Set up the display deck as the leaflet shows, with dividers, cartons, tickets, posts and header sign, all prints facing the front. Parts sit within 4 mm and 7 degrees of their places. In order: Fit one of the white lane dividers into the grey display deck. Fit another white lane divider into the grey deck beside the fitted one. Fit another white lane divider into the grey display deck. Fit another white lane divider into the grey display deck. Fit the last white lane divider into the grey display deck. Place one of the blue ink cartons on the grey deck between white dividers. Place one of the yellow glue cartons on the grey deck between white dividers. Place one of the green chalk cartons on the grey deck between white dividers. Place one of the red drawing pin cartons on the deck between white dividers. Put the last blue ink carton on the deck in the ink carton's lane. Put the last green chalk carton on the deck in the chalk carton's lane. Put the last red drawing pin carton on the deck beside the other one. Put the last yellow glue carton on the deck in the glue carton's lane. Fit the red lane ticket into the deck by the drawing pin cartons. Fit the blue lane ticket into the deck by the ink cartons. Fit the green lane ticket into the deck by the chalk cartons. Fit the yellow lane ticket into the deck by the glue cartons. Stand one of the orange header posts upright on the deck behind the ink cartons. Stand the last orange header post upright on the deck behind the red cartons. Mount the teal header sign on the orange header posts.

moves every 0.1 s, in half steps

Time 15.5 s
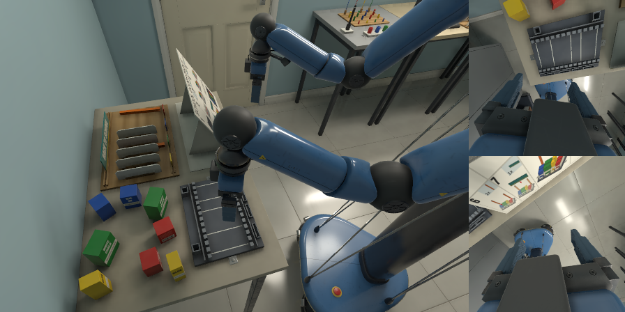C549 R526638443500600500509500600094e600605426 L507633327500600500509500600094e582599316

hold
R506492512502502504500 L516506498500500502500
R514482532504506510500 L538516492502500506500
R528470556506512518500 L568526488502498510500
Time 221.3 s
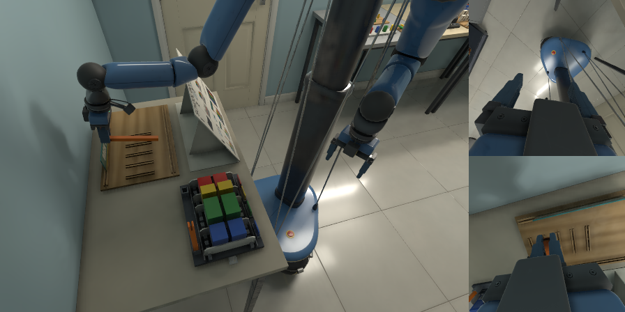C549 R401653394480598494477501597013e481605436 L594654372500600500425500566093e641594437

R526408437492504533500
R538414440492504537500
R551424448495502541500
R562434453497500544500
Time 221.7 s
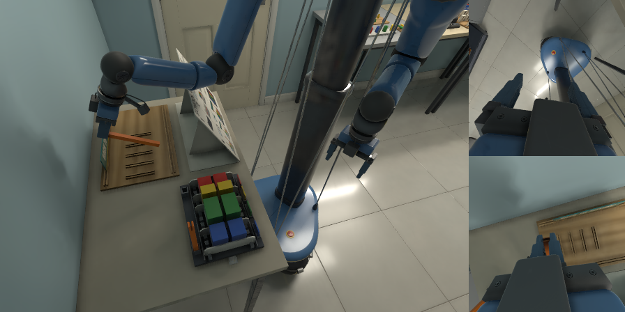C549 R411635382452587490479500598013e494610435 L594654372500600500425500566093e641594437

R571444461498500546500
R577454467498498546500
R582466470497498547500
R586476475497496547500
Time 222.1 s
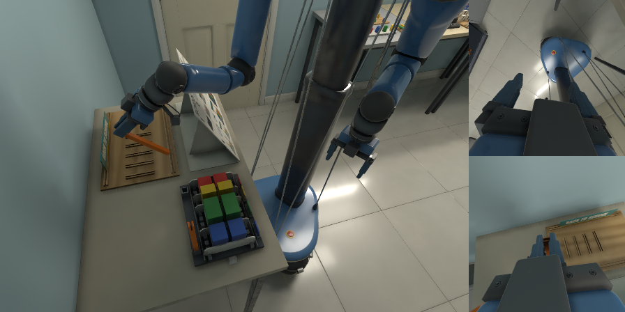C549 R429625375425565488479494598013e512616442 L594654372500600500425500566093e641594437

R588484476495496548500
R588492476492494547500
R586502475490492544500
R585508474486492542500
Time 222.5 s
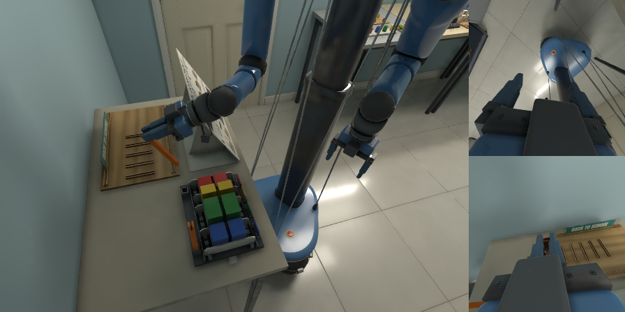C549 R448624370408535481478493597013e522618455 L594654373500600500425500566093e641594437

R581516472483492542500
R575522473484492539500
R561526478485492531500
R544528483488492524500
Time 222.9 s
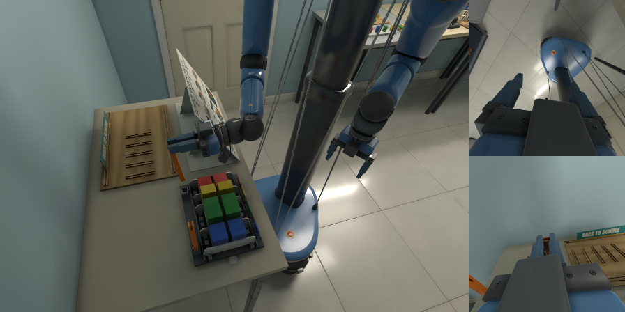C549 R464629364404506473473498596013e523618460 L594654372500600500425500566093e641594437

R526526488492494516500
R514524495496498508500
R506524498497500502500
R502522499
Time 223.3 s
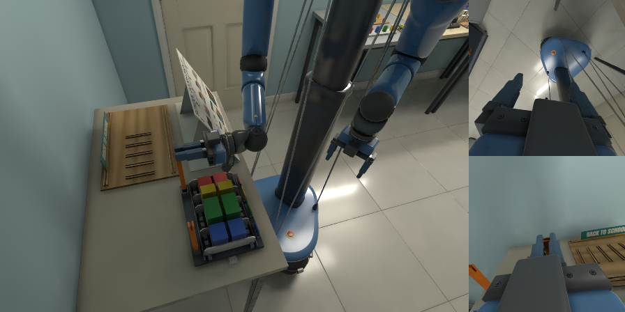C549 R467635363404499471471500596013e523618459 L594654372500600500425500566093e641594437

R500514500
hold
hold
hold
hold
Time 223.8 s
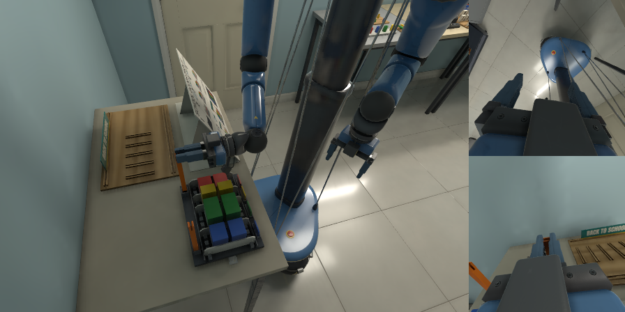C549 R467636363404500471471500596013e523618458 L594654372500600500425500566093e641594437

R498508501
R498516501502500499500
R500516500
R500514500
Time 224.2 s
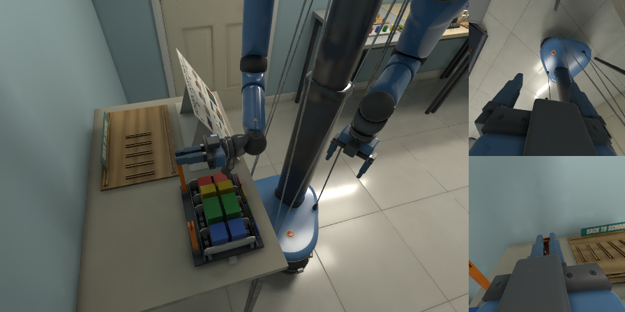C549 R466639363404500471471500596013e523618458 L594654372500600500425500566093e641594437

R500510500
hold
hold
R501512502
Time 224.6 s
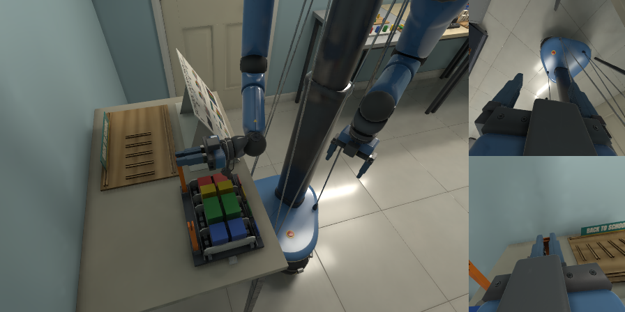C549 R466640363404500471471500596013e523618457 L594654372500600500425500566093e641594437

R501524502
R500524500
R500518500
hold
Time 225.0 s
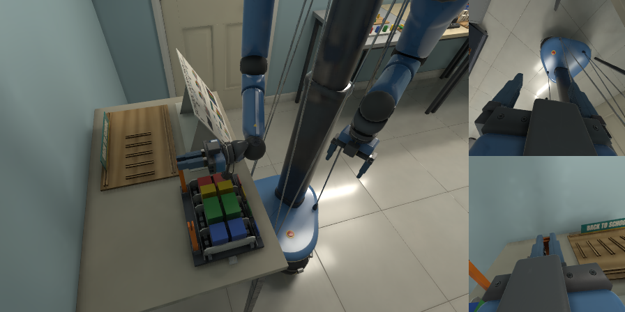C549 R467644363404500471471500596013e523618456 L594654372500600500425500566093e641594437

hold
hold
hold
R500506500500498497521
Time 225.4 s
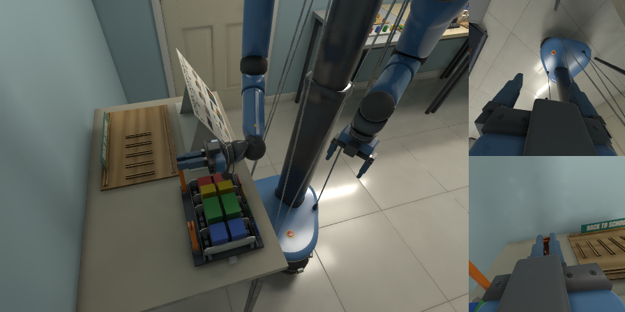C549 R467644363404500471471500596013e523618456 L594654373500600500425500566093e641594437

hold
hold
hold
R499500498500500500500
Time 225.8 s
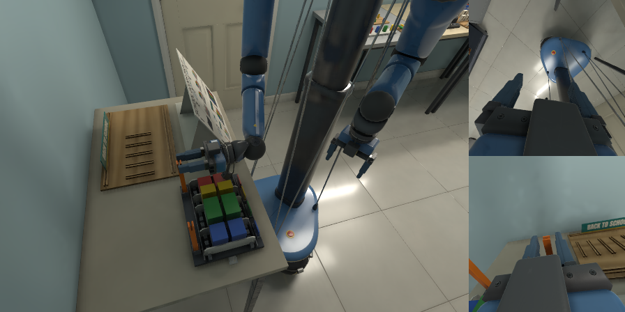C549 R467645363405500470470500595034e523618456 L594654372500600500425500566093e641594437

hold
R504498502
R515498507
R522500506
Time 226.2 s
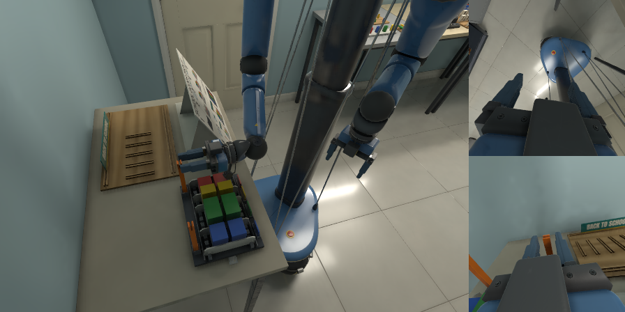C549 R469645364405500470470500595034e523618457 L594654372500600500425500566093e641594437

R522500506
R522500506
R522500506
R519498506499500498500
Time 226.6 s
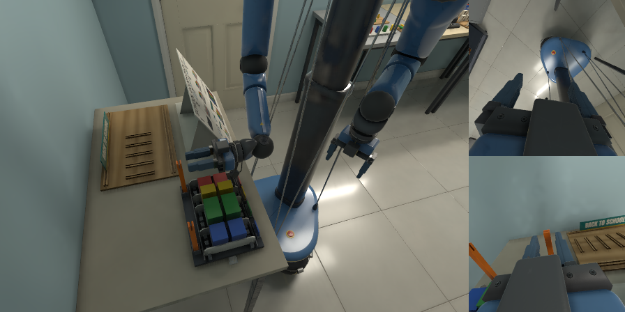C549 R474645365405500470470500595034e523618458 L594654372500600500425500566093e641594437

R515494507496500495500
R506488505494500492500
R498482504492502489500
R486472505486502478497
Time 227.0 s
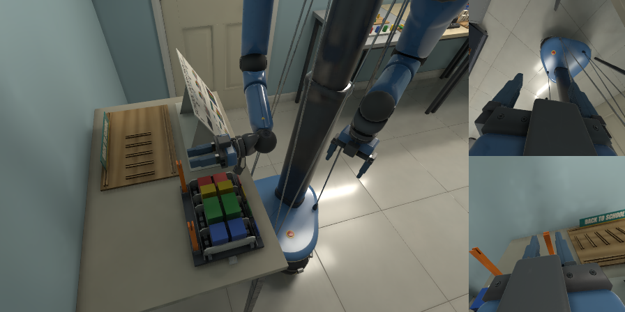C549 R474642367405507471471508595034e523618460 L594654373500600500425500566093e641594437

R471456508478504462500
R457446512469508451500
R445442515466512446500
R434446518466516446500
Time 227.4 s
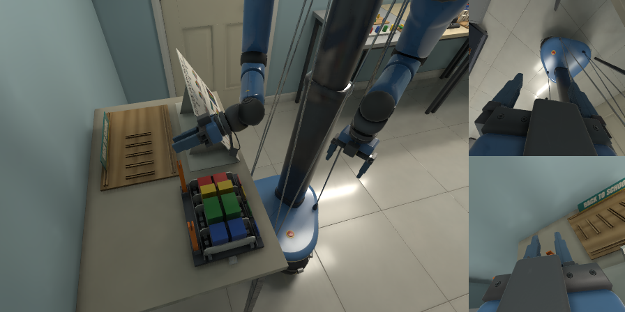C549 R464630370411536472487538591031e524618465 L594654373500600500425500566093e641594437

R423458523470520448500
R412472529473522453500
R404486535477522458500
R400494535481520460500
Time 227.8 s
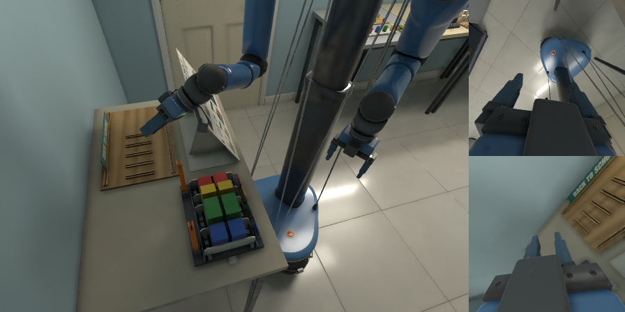C549 R443625376424561476518555582031e523618458 L594654372500600500425500566093e641594437

R398496536481520460500
R402498539477520458500
R408502539474520454500
R413514543475520452500
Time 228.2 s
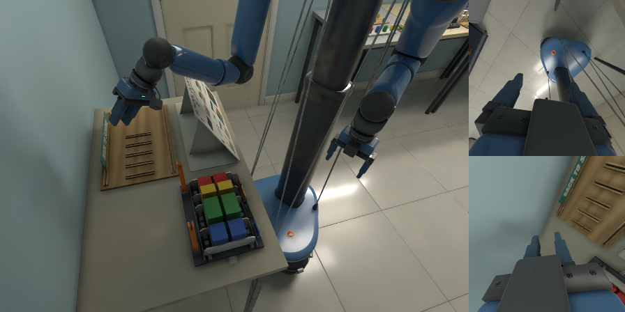C549 R422625385445579473549556566031e511616446 L594654372500600500425500566093e641594437

R416530548477522450500
R421544555482524451500
R426554558488526452500
R429562559492526454500
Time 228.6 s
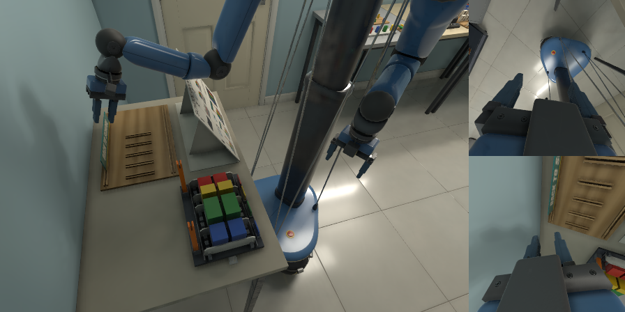C549 R404636397472591470579539548031e492611443 L594654373500600500425500566093e641594437

R432568556494526457500
R440574553495524462500
R448578547498522467500
R460578536501516474500
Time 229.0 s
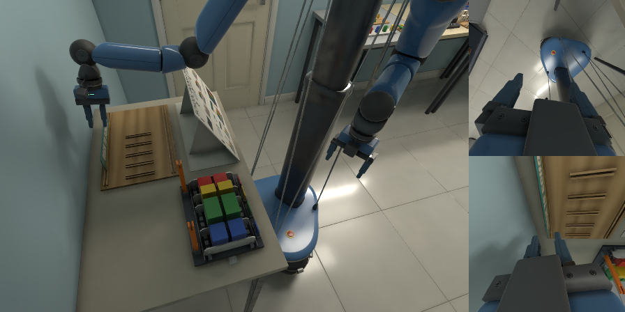C549 R391652408495595471594515532031e473602445 L594654373500600500425500566093e641594437

R472576525502512482500
R484568516500508490500
R495552506
R500534500
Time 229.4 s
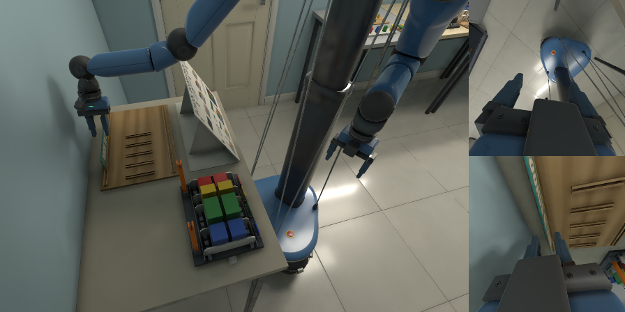C549 R388666411500596471596508527031e465596445 L594654373500600500425500566093e641594437

R502514499
hold
hold
hold
R500500500502500499500
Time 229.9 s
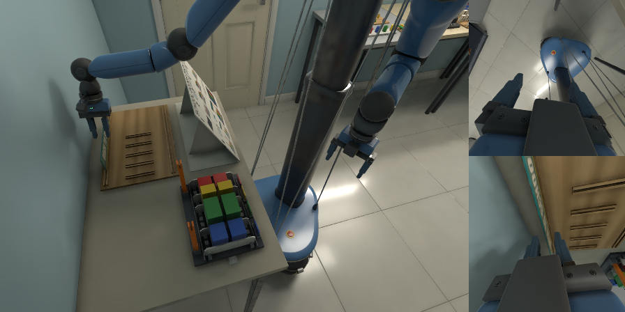C549 R388667411499596471596509527031e465596445 L594654372500600500425500566093e641594437

hold
hold
hold
R500520500
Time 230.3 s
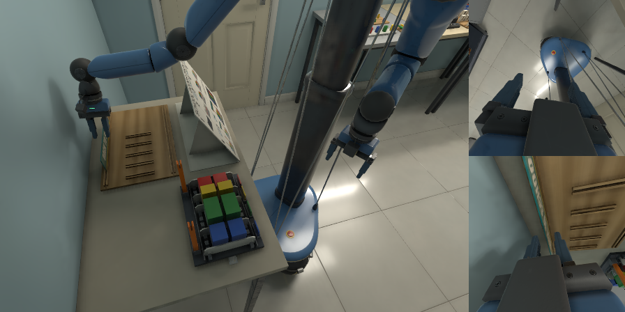C549 R388667411500596472596508527031e464595445 L594654372500600500425500566093e641594437

R500538500498500501500
R498536501
R498528501
R497514500
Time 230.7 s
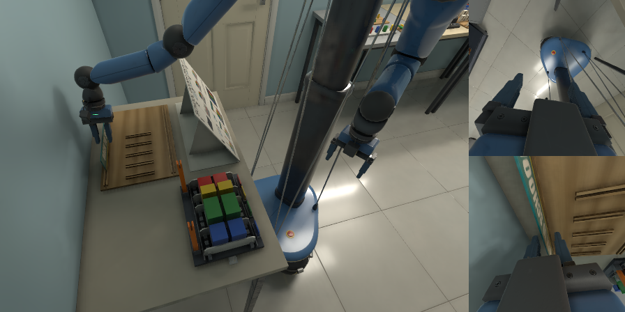C549 R388675411500596471596509527031e462593444 L594654372500600500425500566093e641594437

R500504500
hold
R503500500500498500469
hold
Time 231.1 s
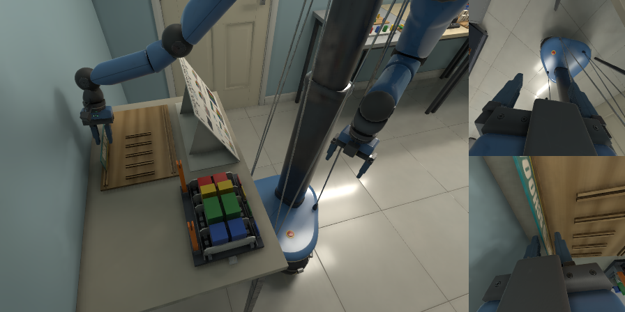C549 R388675411500596471596509528031e462593444 L594654372500600500425500566093e641594437

hold
hold
hold
R500500500
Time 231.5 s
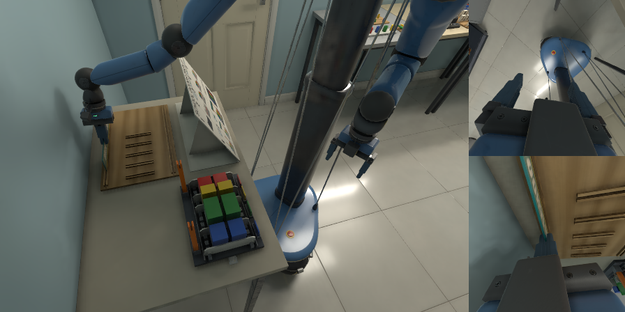C549 R388675411500596471596509528002e461593444 L594654372500600500425500566093e641594437

hold
hold
R500492500
R500482500
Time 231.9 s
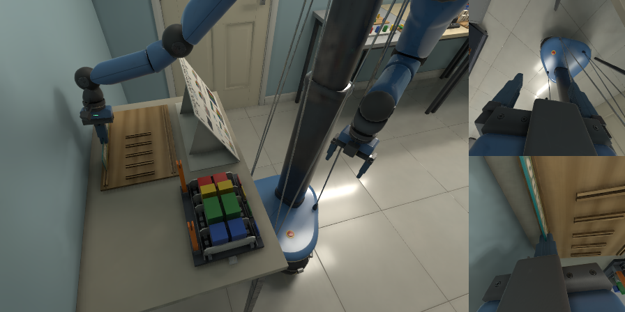C549 R388674411500596471596509528002e462593444 L594654372500600500425500566093e641594437

R502478499
R503478498
R507480493
R512484489502502499500
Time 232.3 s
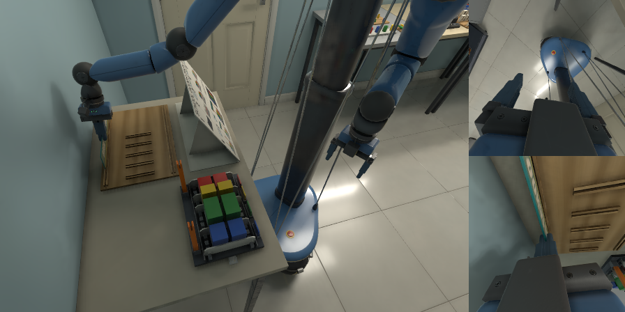C549 R389670410500596471596509528002e464595445 L594654373500600500425500566093e641594437

R522480479
R534468468500502497500
R552458453501502494500
R568450436500500493500
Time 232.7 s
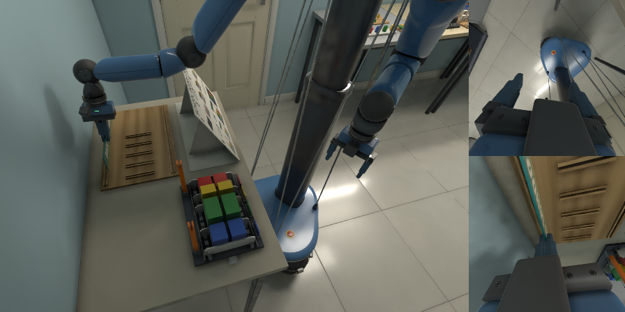C549 R398662401502596472596506526002e472601443 L594654373500600500425500566093e641594437

R575446429501500494500
R578446427501502494500
R578448427501502494500
R577450425
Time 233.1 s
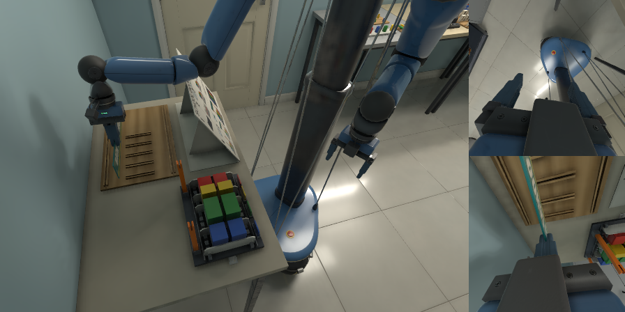C549 R415650385504596473597503525002e482606438 L594654372500600500425500566093e641594437

R578452424
R580454423
R583458423499498498500
R583460423
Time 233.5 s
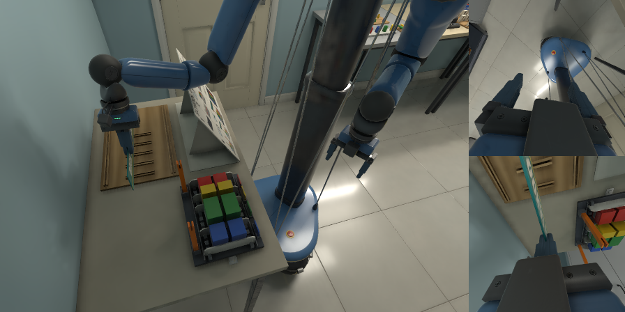C549 R433640368505596473597503526002e490608432 L594654372500600500425500566093e641594437

R584464425500498500500
R585466426
R586468428499498498500
R589468428499496498500
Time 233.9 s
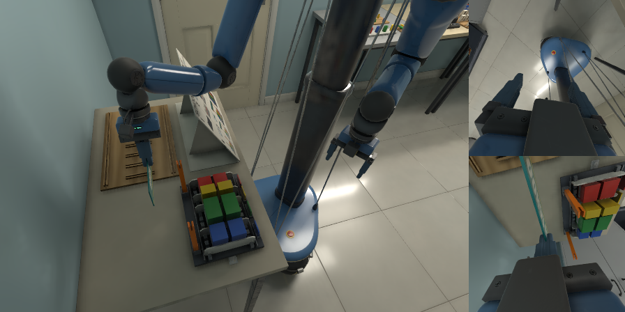C549 R453633352505596473596502527002e496608426 L594654372500600500425500566093e641594437

R589470428
R586472431500498497500
R576478441
R562484453
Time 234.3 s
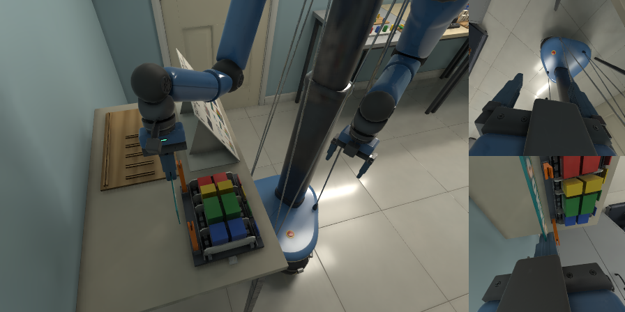C549 R471627338506596474596501529002e501606418 L594654372500600500425500566093e641594437

R543488467499498498500
R528496480
R518502487500500497500
R511508492
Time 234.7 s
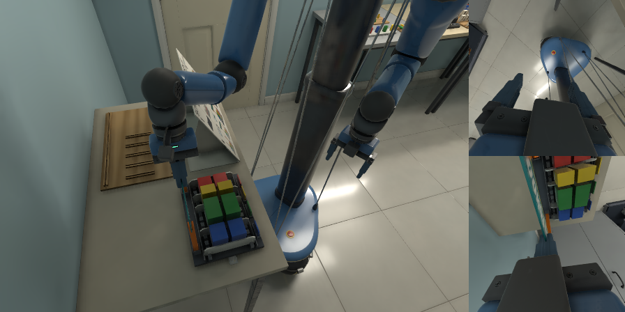C549 R477627333508596474596500529002e503604414 L594654372500600500425500566093e641594437

R506514495
R502518499
hold
R498504501
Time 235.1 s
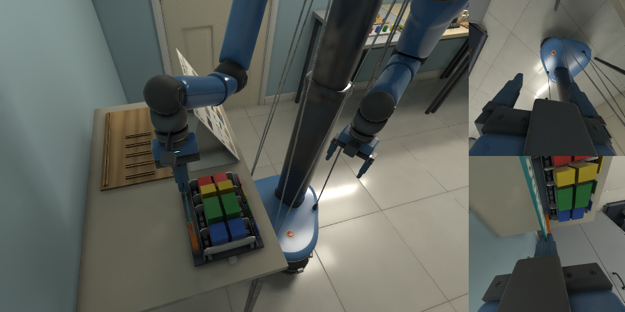C549 R477630333508596474596500529002e503605415 L594654372500600500425500566093e641594437

hold
hold
hold
R502508499
R500516497500498500500
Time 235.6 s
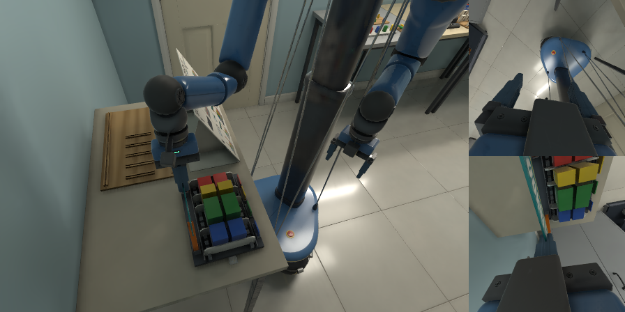C549 R477631333508596474596500529002e504605415 L594654372500600500425500566093e641594437

R500522497
R499528498
R500526500
R500518500
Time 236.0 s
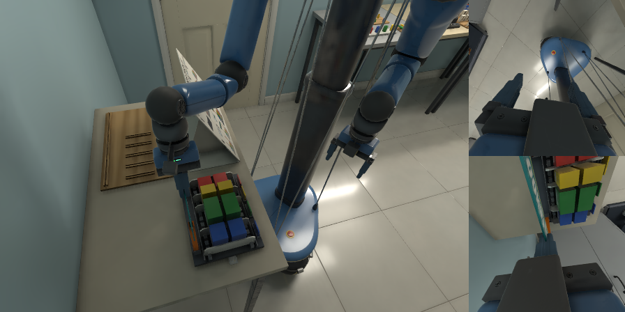C549 R477637332508596474595500530002e504606416 L594654372500600500425500566093e641594437

R500508500
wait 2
R500502500
R500502500500500500528
hold
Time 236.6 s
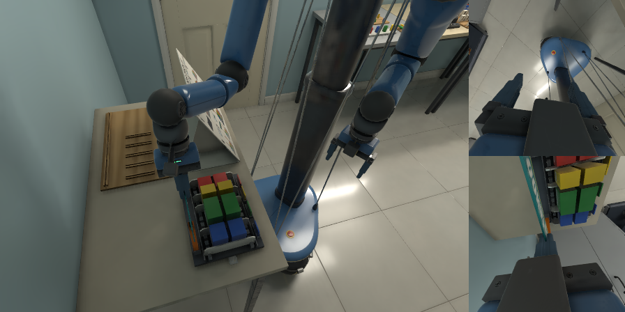C549 R477637332508596473595500530002e504606417 L594654373500600500425500566093e641594437

hold
hold
hold
R500500500
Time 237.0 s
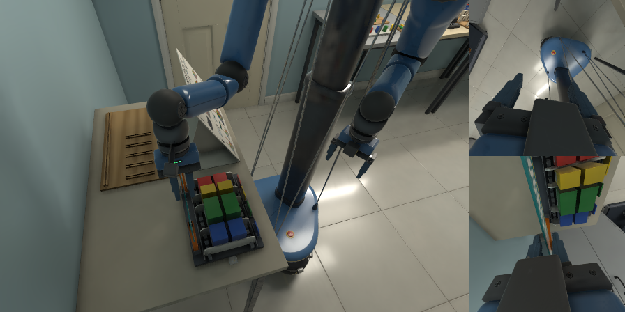C549 R477638332508596473595500530030e504606417 L594654372500600500425500566093e641594437

hold
hold
R500494500
R500474500
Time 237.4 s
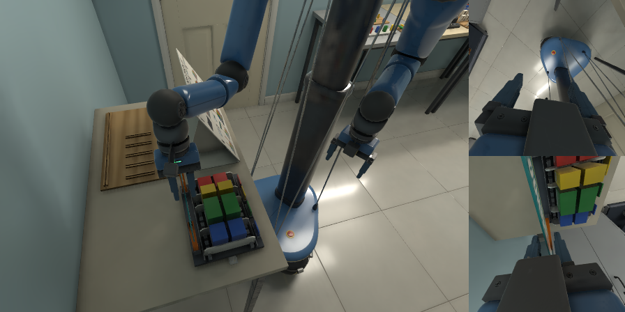C549 R477637332508596473595500530030e504606417 L594654372500600500425500566093e641594437

R500450500497500500500
R502430499489500498500
R504418495479500495540
R506408495471500494540
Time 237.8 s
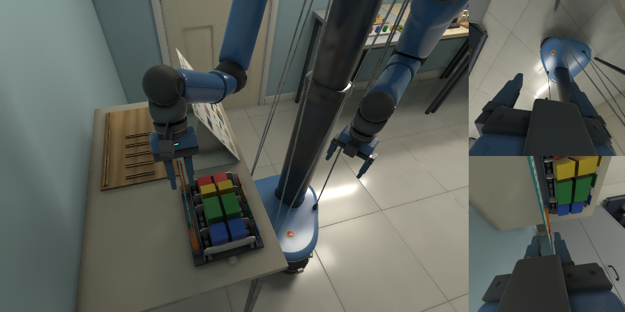C549 R478623332510593465595501530030e503605416 L594654372500600500425500566093e641594437

R508406494465500493540
R506424495470500492540
R505446496478500494540
R502472496488500497533
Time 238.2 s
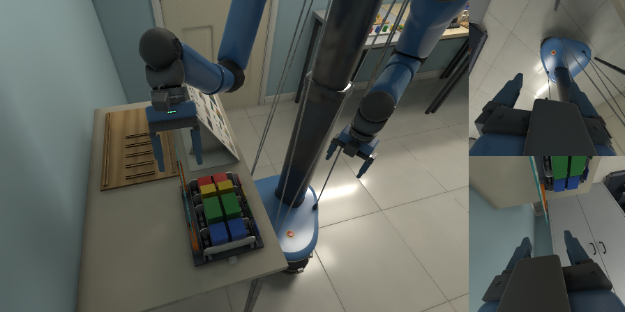C549 R479606331514583446596503529070e501606418 L594654373500600500425500566093e641594437

R500492497
hold
hold
hold
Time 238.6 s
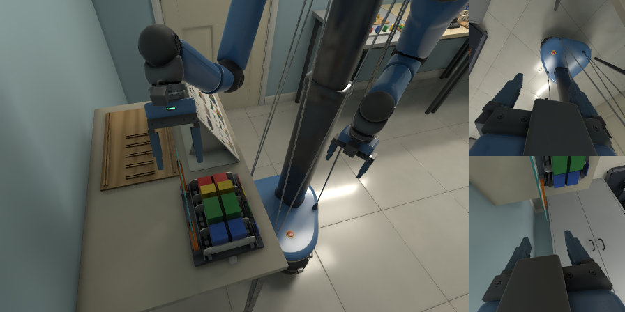C549 R479605330515582444596503529071e501606419 L594654372500600500425500566093e641594437

hold
hold
hold
hold
